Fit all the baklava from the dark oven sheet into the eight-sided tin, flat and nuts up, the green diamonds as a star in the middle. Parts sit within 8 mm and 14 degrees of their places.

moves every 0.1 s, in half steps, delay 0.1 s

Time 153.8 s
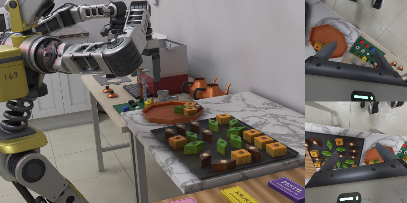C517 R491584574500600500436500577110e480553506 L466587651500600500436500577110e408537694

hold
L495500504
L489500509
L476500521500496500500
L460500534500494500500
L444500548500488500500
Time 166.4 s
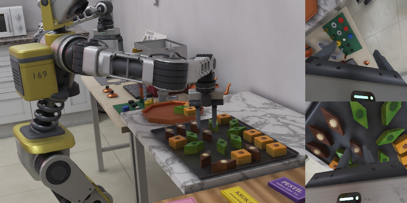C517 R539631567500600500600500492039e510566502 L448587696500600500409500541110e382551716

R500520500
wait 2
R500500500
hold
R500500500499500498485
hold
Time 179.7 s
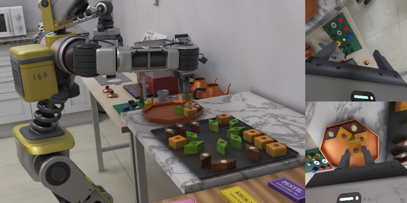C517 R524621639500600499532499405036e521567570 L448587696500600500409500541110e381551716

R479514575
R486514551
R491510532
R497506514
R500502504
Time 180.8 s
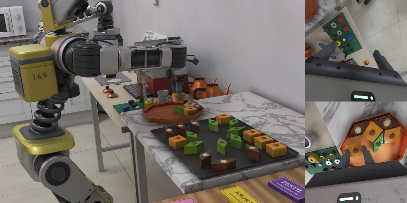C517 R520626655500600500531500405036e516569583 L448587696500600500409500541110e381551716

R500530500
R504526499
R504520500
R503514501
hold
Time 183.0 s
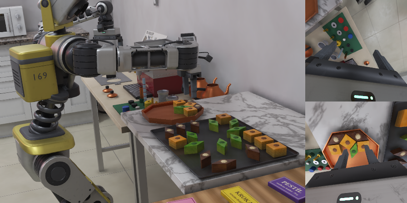C517 R534620634501600500543500410049e523566564 L448587696500600500409500541110e381551716

R560500402498480501500
R560500402498480501500
R558500403500482500500
R558502403500482500500
R558506403500482500500e492490432
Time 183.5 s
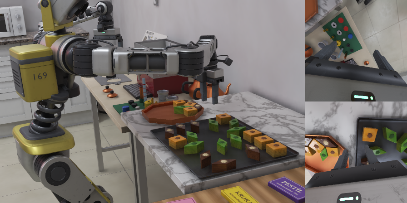C517 R549620608500600501558500419049e525566541 L448587696500600500409500541110e381551716

R559510405498482501500e488494438
R552514416500484500500e489502451
R541520432500486500500e489506463
R529516454500490500500
R517512472497494499500
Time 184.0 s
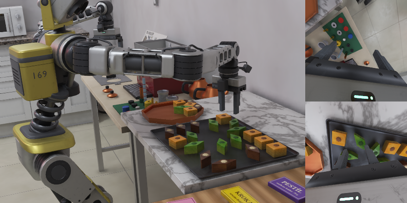C517 R563624585500600501570501428049e522565526 L449587696500600500409500541110e381549716

R508506488
R503502497
hold
hold
R499512503502500499489
R499526503
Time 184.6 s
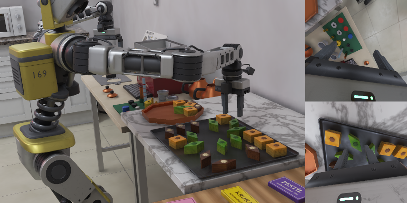C517 R564625583500600500571500429049e522566525 L448587696500600500409500541110e381549716

R500538500
R500540500
R500532500
R500522500
R500512500
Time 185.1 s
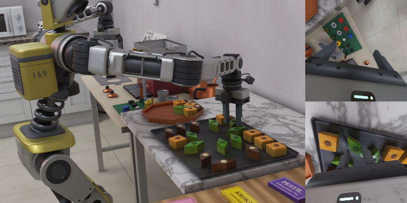C517 R564634584500600500571500429038e521569526 L448587696500600500409500541110e381549716

hold
R500500500
hold
R500500500500500500485
R500500500
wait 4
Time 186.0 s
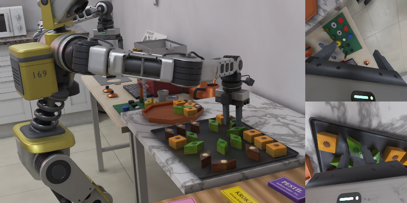C517 R564635584501600500571500429030e521570526 L448587696500600500409500541110e381549716

hold
hold
hold
hold
R500488500
R500476500
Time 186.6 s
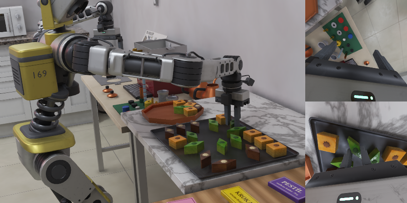C517 R564635584500600500571500429025e521570526 L448587696500600500409500541110e381549716

R499458503
R493448509
R475450529501498502500
R456462552499494503500
R441476573498488501500
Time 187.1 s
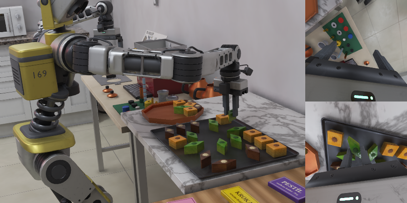C517 R562624586500600501571500429025e522566526 L448587696500600500409500541110e381549716

R432486583500486500500
R428492588500484500500e511498554
R428496588500484500500e509498561
R428500588500484500500e507500566
R428500588500484500500e504502568
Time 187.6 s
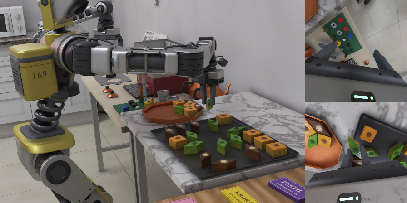C517 R544621608500600500579500439025e524565538 L448587696500600500409500541110e381550716

R428500589500484500500e500500575
R428500589501484502500
R428504588501484502500
R429508585502484499500
R438512577502486499500
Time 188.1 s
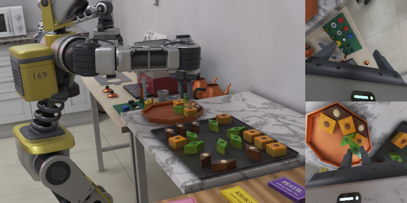C517 R525621631500600500587500452025e524566559 L448587696500600500409500541110e381550716

R448514564500488500500
R463512543500492500500
R477508524500494500500
R491504510
hold
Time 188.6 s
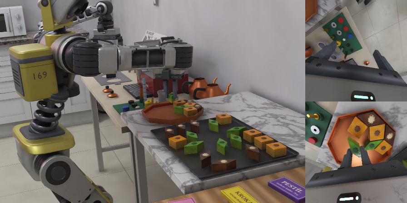C517 R513624646500600500592500460025e519567575 L448587696500600500409500541110e381550716

hold
hold
hold
R500512500
R501524502
R501532502
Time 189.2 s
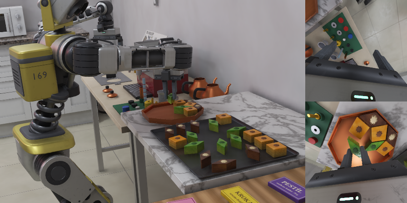C517 R512626646500600500592500460025e519568574 L448587696500600500409500541110e381550716

R500532500
R502530499502504499500
R504526500502508499500
R503520501500508500500
R501512502
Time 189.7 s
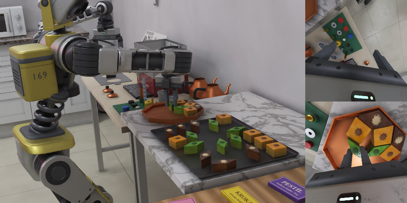C517 R513633646500600500590500457025e519572574 L448587696500600500409500541110e381550716

R500506500
R500502500
hold
hold
R500500500500500500514
hold
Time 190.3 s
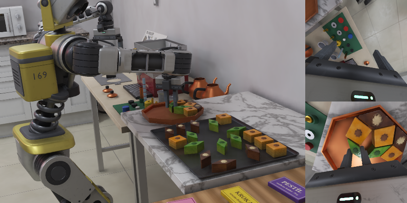C517 R513635646500600500590500456025e519573575 L448587696500600500409500541110e381550716

hold
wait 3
R500490500
R499476498
R501458491
R503448480500502500500
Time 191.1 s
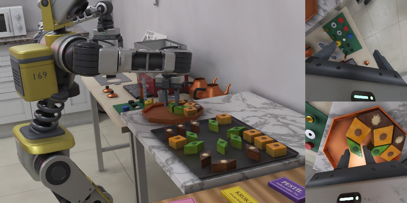C517 R513632646500600500590500456039e519572574 L448587696500600500409500541110e381550716

R507450452
R510458423500504500500
R512474402498506501500
R513486393499508503500
R513496389499508503500
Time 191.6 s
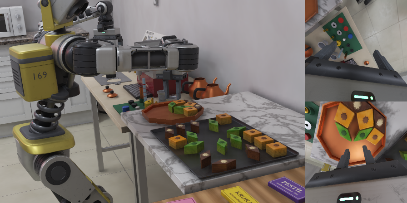C517 R515621631501600501589500454039e524566559 L448587696500600500409500541110e381550716

R513500387500508500500
R513502387500508500500
R513500389498508501500
R513500389498508501500
R513502389498508501500
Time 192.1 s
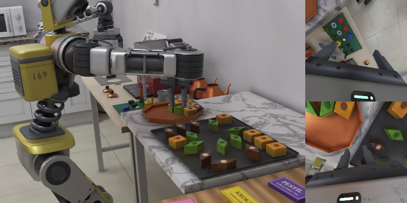C517 R519620602500600501585500447039e523566529 L448587696500600500409500541110e381550716

R513502387498508501500
R513500387498508501500
R515500388500508500500
R515502388500508500500
R513506389498508501500
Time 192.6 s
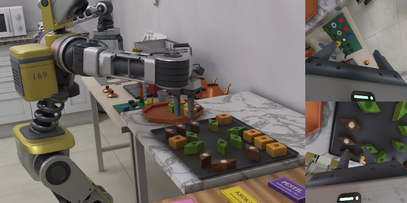C517 R523620569500600501580500441039e505563495 L448587696500600500409500541110e381550716

R513510393498508501500
R512514407500508500500
R509518421500506500500
R506516446500504500500
R504512468
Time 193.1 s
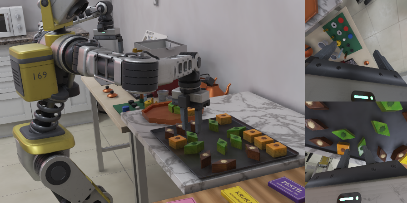C517 R525623546500600501577501436039e489560483 L448587696500600500409500541110e381550716

R503506486
hold
hold
hold
R498512501498502501500
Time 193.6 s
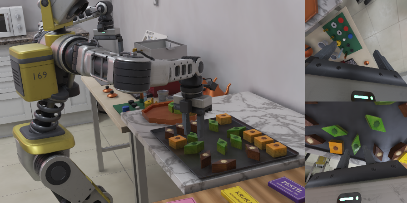C517 R526625541500600501576501435039e486559481 L448587696500600500409500541110e381550716

R498526501
R500534500
R500534500
R500528500
R501518502
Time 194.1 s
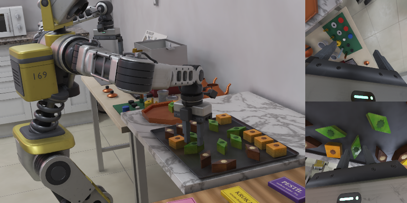C517 R526633541499600500576500434039e488560482 L448587696500600500409500541110e381550716

R500510500
hold
R500500500
hold
R500498500499500498484
hold
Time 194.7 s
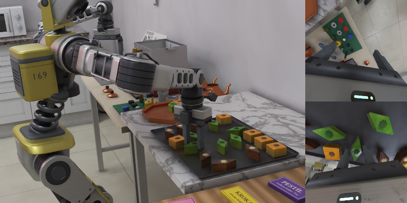C517 R526634541500600500576500434039e489560483 L448587696500600500409500541110e381550716

R500500500
hold
hold
hold
hold
R500490500
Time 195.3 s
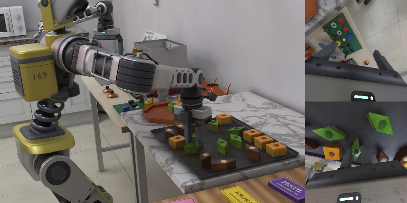C517 R526634541500600500575500434025e488560483 L448587696500600500409500541110e381550716

R500476500
R500460504
R499450513
R498452538
R498462565501498502500
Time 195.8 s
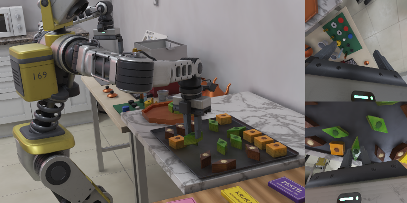C517 R526625543500600500575499434025e488559482 L448587696500600500409500541110e381550716

R498476591501496502500e572512551
R497486605500494500500e583512568
R496494612500494500500e584510580
R496498612500494500500
R496498612500494500500
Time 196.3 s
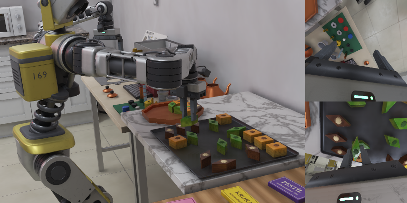C517 R525620569500600500578500438025e506562497 L448587696500600500409500541110e381550716

R494500613502494499500
R494500613502494499500
R496500612500494500500
R496500614500494500500
R496500614502494499500e524500613
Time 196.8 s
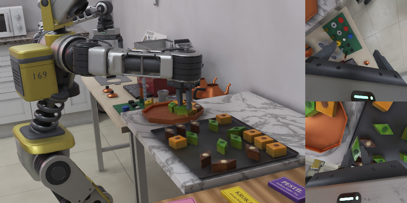C517 R523620602500600499582500443025e523566530 L449587696500600500409500541110e381550716

R496500612502494499500e514498611
R496500612502494499500e506498610
R496504612502494499500
R496506607502494499500
R497510594500494500500
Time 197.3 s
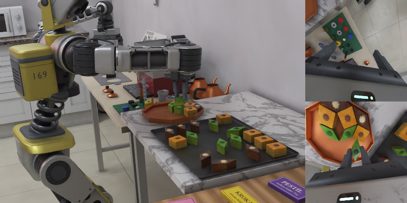C517 R522621629500600500584500447025e525566554 L448587696500600500409500541110e381550716

R497514579
R498514555502496499500
R500510532
R501506513
R500502504
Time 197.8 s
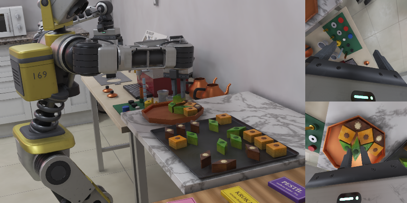C517 R521623645500600500586500449025e520567572 L448587696500600500409500541110e381550716

hold
hold
R500506500
R500514500500502500500
R500522500
R500524500
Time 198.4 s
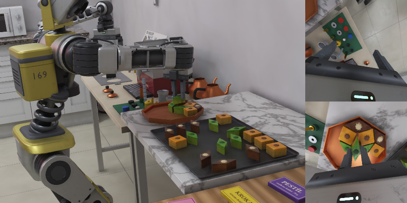C517 R521625645500600500586500449025e520568573 L448587696500600500409500541110e381550716

R500524500500494500500
R500520500500490500500
R500514500500492500500
R500508500500496500500
R500504500
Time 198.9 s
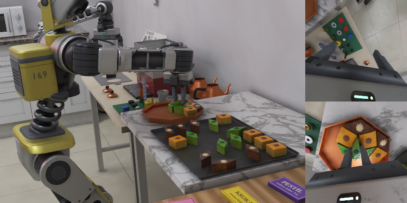C517 R521630645500600500588500453025e520570573 L448587696500600500409500541110e381550716

hold
hold
hold
R500500500500498500514
hold
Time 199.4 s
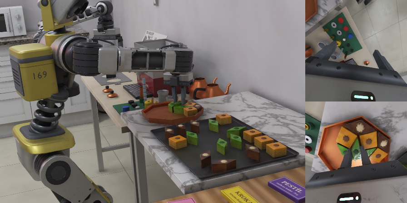C517 R521631645500600500589500453026e520571573 L448587696500600500409500541110e381550716

hold
hold
hold
hold
R500490500
R500478496
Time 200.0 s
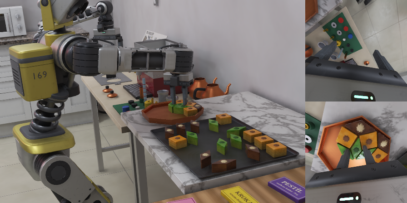C517 R521631645500600500589500454039e520571573 L448587696500600500409500541110e381550716

R496464480500498500500
R492458460500494500500
R488462434500488500500
R482472412500484500500
R478484399500482500500
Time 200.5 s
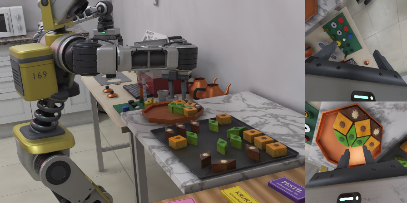C517 R519622634500600500592500460039e523567564 L448587696500600500409500541110e381550716

R479492394498480501500
R479498394498480501500
R479502394498480501500
R478502392498480501500
R478502392499480503500
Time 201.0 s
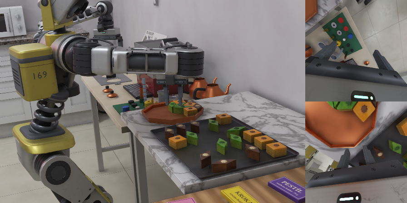C517 R514620607501600500597499477039e524566538 L448587696500600500409500541110e381550716

R479506394501480502500
R480512398500482500500
R482516412498484501500
R485518431498486501500
R491516452498490501500
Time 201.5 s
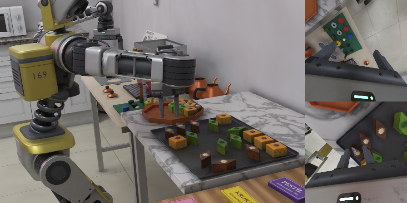C517 R509623581500600501600500493039e516565511 L448587696500600500409500541110e381550716

R494512470
R497506488500498500500
hold
R500500500
hold
R500502500
R502512499
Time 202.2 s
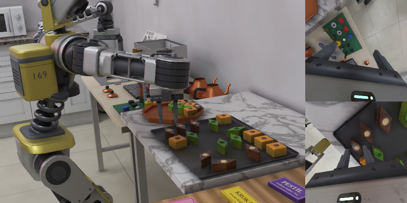C517 R508625575500600500600500497039e511565503 L448587696500600500409500541110e381550716

R501524497
R499532498
R500534500
R501528502
R500520500
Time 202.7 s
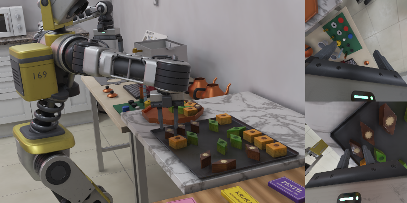C517 R508631575500600500600500496039e511567503 L448587696500600500409500541110e381550716

R500510500
hold
hold
R500500500500500500485
hold
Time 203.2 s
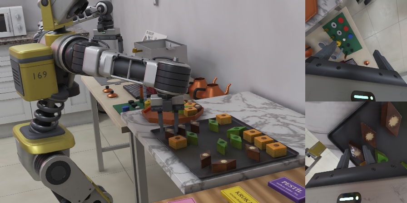C517 R508634575500600500600500496039e511568504 L448587696500600500409500541110e381550716

hold
hold
hold
hold
R500490500
R500476500
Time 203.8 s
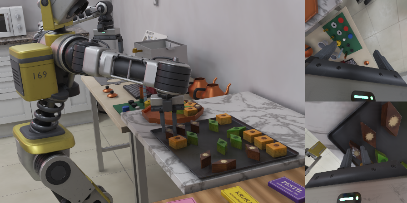C517 R508634575500600500600500496026e511568504 L448587696500600500409500541110e381550716

R500458504e504480505
R501448513
R502452538500494500500
R505462565500486500500
R506476584498474501500
